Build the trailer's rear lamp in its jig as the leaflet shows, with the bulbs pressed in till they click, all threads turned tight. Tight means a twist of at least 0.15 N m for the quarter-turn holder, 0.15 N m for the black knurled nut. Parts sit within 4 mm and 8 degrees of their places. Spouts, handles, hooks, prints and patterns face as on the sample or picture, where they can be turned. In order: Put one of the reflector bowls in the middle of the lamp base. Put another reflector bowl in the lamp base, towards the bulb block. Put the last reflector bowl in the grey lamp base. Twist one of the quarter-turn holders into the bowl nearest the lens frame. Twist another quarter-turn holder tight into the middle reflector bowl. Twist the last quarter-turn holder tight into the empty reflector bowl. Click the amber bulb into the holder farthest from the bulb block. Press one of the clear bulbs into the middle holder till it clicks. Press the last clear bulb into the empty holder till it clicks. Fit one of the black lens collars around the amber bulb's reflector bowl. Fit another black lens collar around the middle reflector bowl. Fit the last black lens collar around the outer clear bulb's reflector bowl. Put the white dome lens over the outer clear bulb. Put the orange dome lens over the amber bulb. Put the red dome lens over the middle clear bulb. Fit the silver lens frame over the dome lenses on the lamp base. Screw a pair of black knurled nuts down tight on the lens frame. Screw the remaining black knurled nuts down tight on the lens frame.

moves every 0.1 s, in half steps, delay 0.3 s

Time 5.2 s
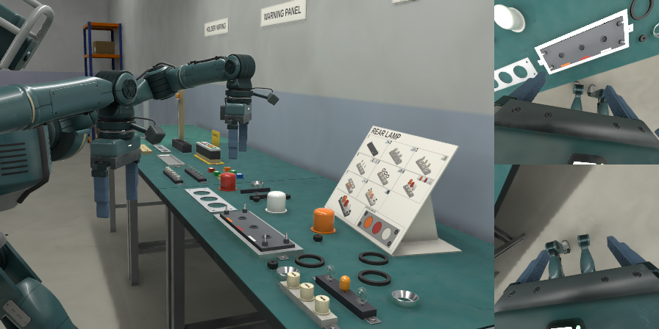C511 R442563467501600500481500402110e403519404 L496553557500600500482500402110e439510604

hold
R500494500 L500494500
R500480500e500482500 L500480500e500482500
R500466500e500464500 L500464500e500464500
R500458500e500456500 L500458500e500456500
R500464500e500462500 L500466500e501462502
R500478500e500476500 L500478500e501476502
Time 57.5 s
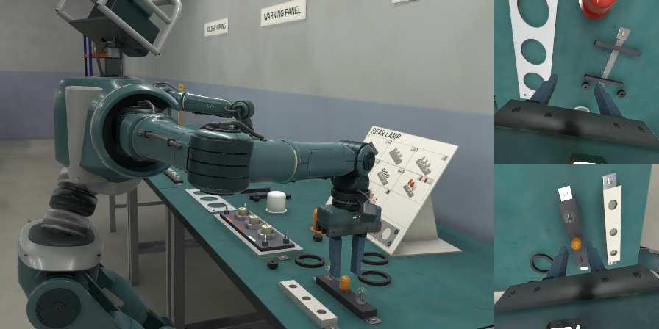C511 R548592464500600500407500462034e492530414 L498586640501600500592499538070e426524662

R500512500
hold
hold
R500500500500502500478
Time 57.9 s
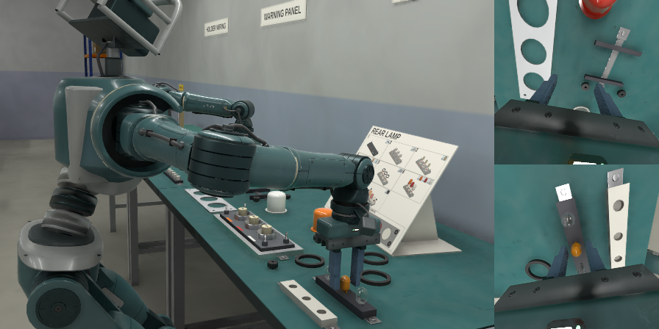C511 R548597463500600500407500462034e492531415 L498586640501600500592499538070e426524662

hold
hold
hold
hold
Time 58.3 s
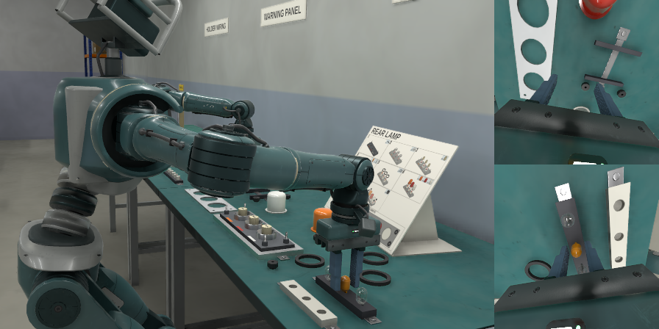C511 R548598464500600500407500463026e493531415 L498586640501600500592499538070e426524662

hold
R500500500500500500492
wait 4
R498476501
R498450504
R492432519
R484428538
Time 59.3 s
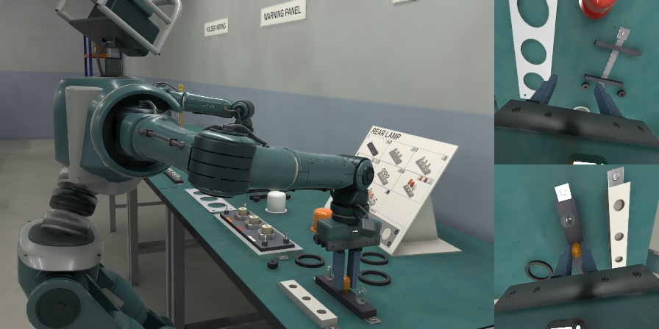C511 R548597463500600500407500463018e493531415 L498586640501600500592499538070e426524662

R471442567
R459460592e534486524 Le502500499
R451482609
R449494615
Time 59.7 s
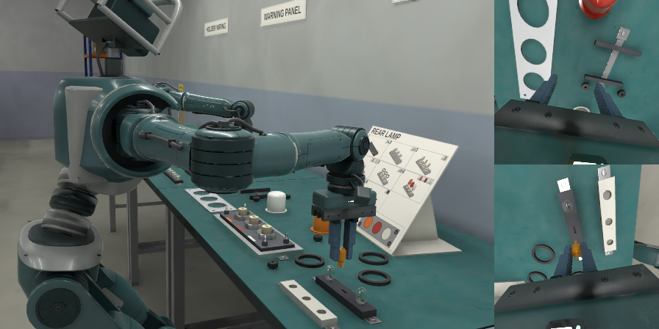C511 R546583469501600500407501463018e493530415 L498586640501600500592499538070e426524662

R449500615
R449500618e567492567
R449500615e566486575
R449500618502500499500e566486588
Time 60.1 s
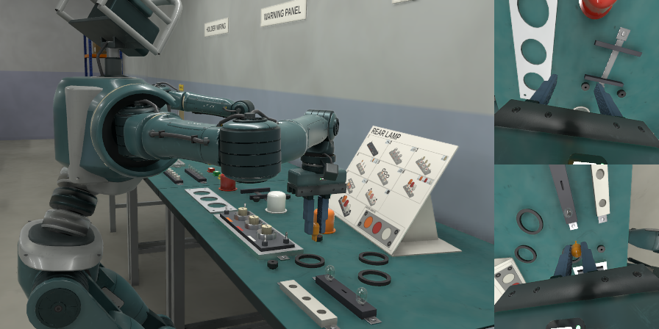C511 R535580492501600499407501463018e502527422 L498586640501600500592499538070e426524662

R448500617e562490599
R449502615e555492607
R450500617
R450500617
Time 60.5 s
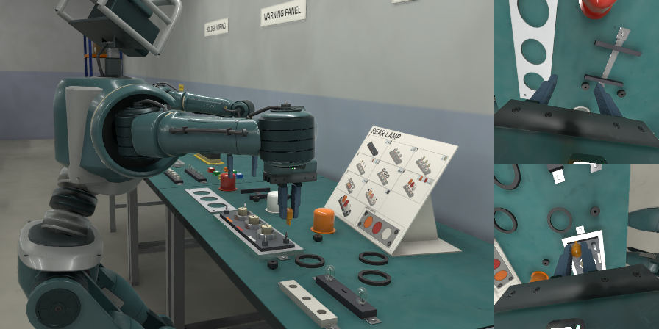C511 R524580516502600499407501463018e517525439 L498586640501600500592499538070e426524662

R448500617
R451500614
R453502610
R457504599502502499500
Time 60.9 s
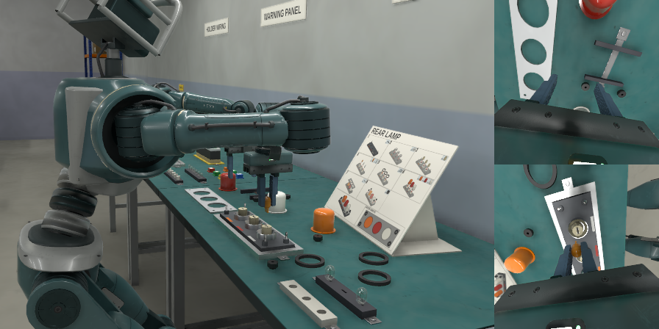C511 R513580541502600499407501463018e527524464 L498586640501600500592499538070e426525662

R463510581
R472516564
R484524538
R494524518
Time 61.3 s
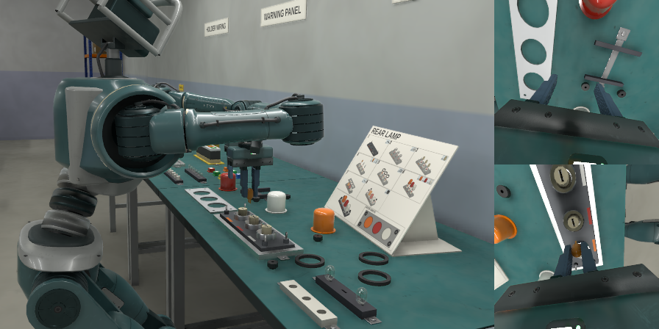C511 R503581563502600499407502464018e528524490 L498586640501600500592499538070e426525662

R498516507
hold
hold
hold
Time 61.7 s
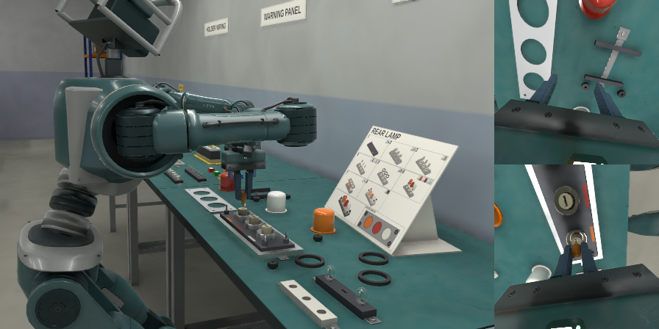C511 R500585570502600500407502464018e526526500 L498586640501600500592499538070e426525662

R502504499
R500510500
R500516500
R500516500
R500512500
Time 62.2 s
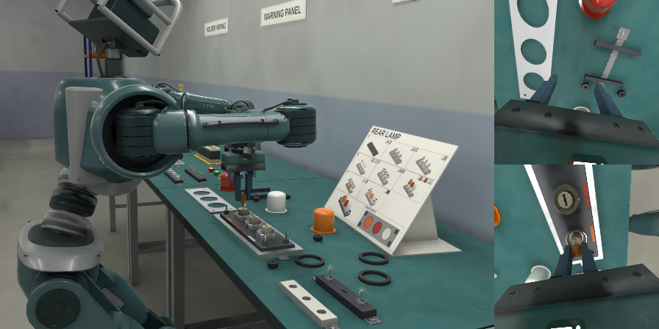C511 R500586570502600500407502464018e526527500 L498586640501600500592499538070e426525662

hold
R500500500
hold
hold
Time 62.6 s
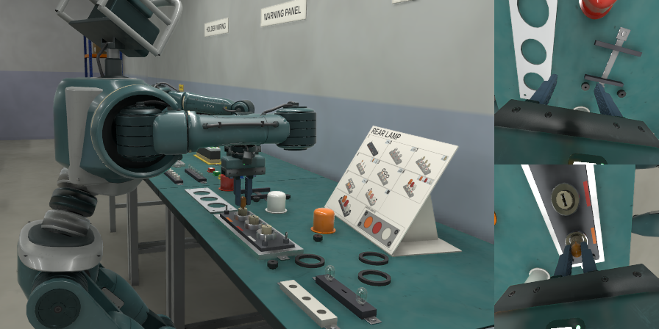C511 R500589570502600500407502464018e526528501 L498586640501600500592499538070e426525662

R500504500e500496500
R500510500e500498500
R500514500
R500518500
R500526500
R500534500
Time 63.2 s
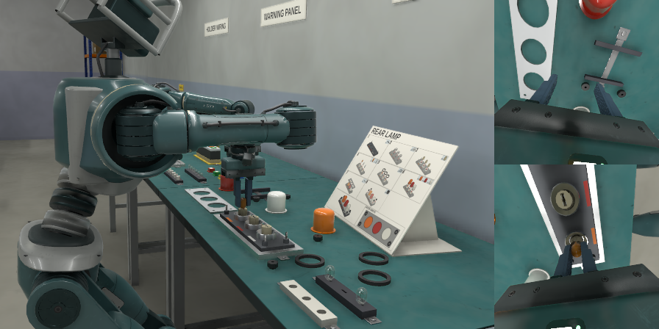C511 R500589570502600500407502464018e526528501 L498586640501600500592499538070e426525662

R500538500
R500540500
hold
hold
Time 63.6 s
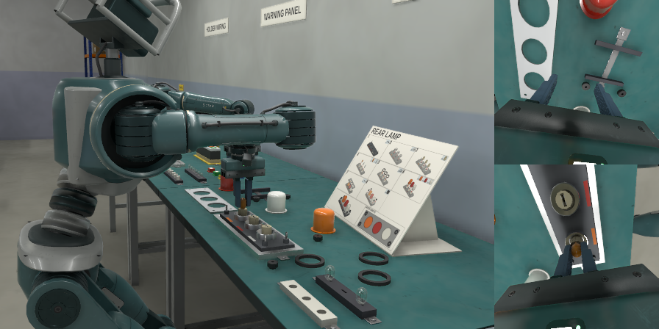C511 R500590570503600500407503464018e526528501 L498586640501600500592499538070e426525662

R500528500
R500518500
R500508500
R500500500
R500496500
R500494500
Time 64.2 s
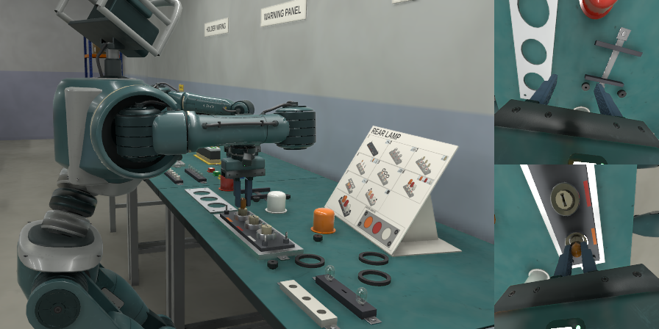C511 R500590570502600500407502464018e526528501 L498586640501600500592499538070e426525662

hold
hold
hold
R501500502
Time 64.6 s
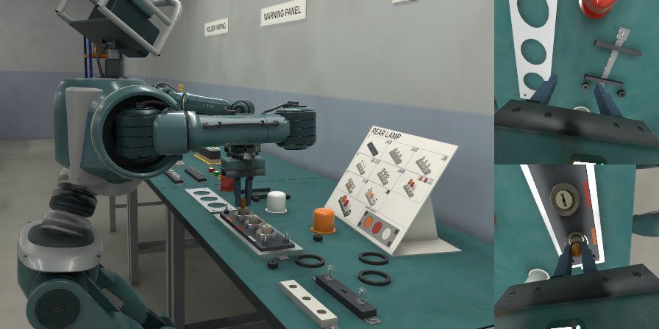C511 R500589570502600500407502464018e526528501 L498586640501600500592499538070e426525662

R501504502500500500512
hold
R500502500
hold
R499498498
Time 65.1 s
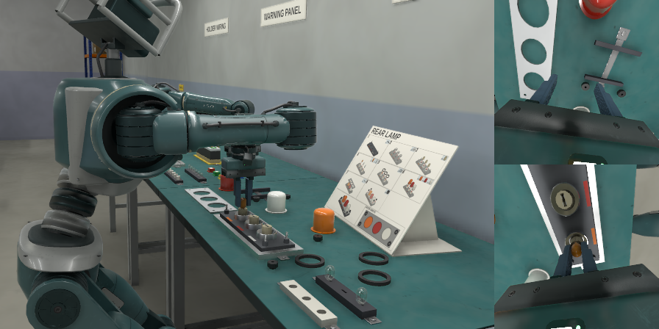C511 R500590570502600500407502464023e526528500 L498586640501600500592499538070e426525662

R500478500
R500456497500500500504
R507452484
R518460462
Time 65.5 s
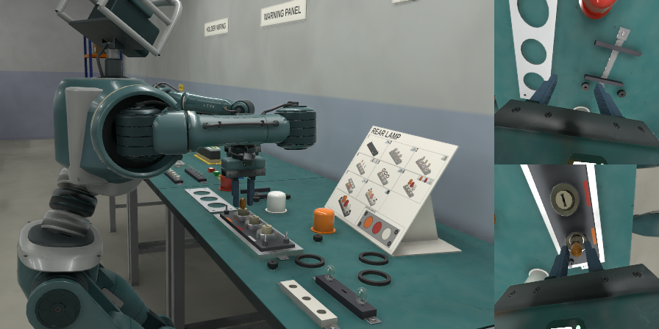C511 R500589570502600500407502464030e526528501 L498586640501600500592499538070e426525662

R532474431
R542486405
R551496387
R554498382
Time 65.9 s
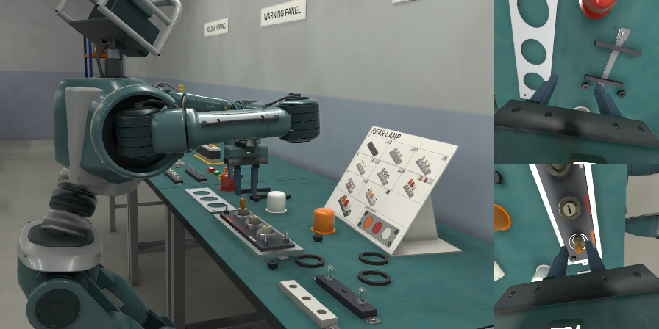C511 R503580565502600501407502464034e527523496 L498586640501600500592499538070e426525662

R554500379498498501500e480498367
R551500382
R551500382
R553502381
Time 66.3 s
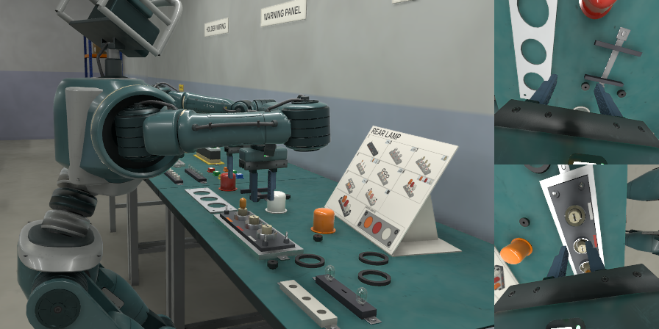C511 R513579541502600501407502464034e528524471 L498586640501600500592499538070e426525662

R553500381
R553500381
R552500383
R552502383
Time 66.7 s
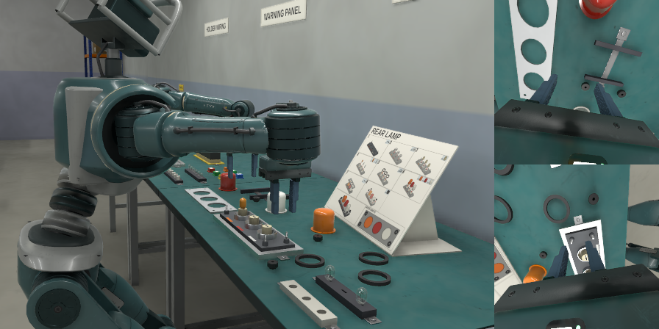C511 R525579516501600501407501463034e519525444 L498586640501600500592499538070e426525662

R551506387
R545514400
R536528420
R525538444
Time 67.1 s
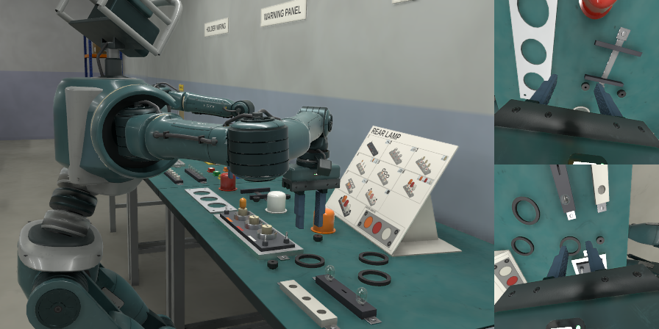C511 R536579491501600500407501463034e505527425 L498586640501600500592499538070e426525662

R515540470
R506534488
R500520497
hold
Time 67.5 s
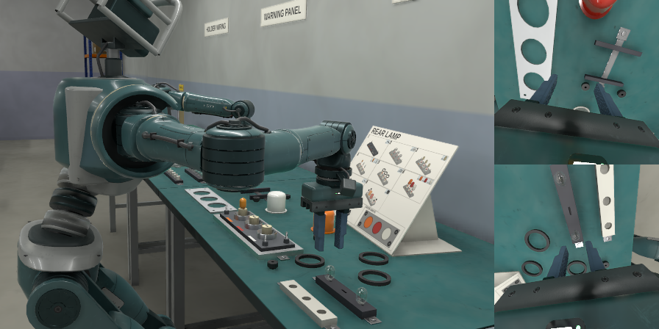C511 R543584477501600500407501463034e496530417 L498586640501600500592499538070e426525662

hold
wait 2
R501514502500498500500
R501528502
R500534500
